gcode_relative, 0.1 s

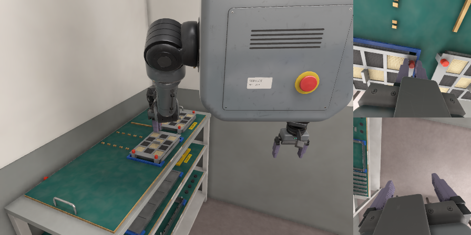R 283 -220 101, 20 0 -98, 1 -100 0, 94. L 589 379 59, 0 0 -100, 94 -35 0, 19. Base. Camera -570 177 656, 91 7 -41, 6 -100 -3

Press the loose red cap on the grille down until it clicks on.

T2 G91 G1 X0.0 Y0.0 Z0.0 A0.0 B0.0 C0.0 S0.0
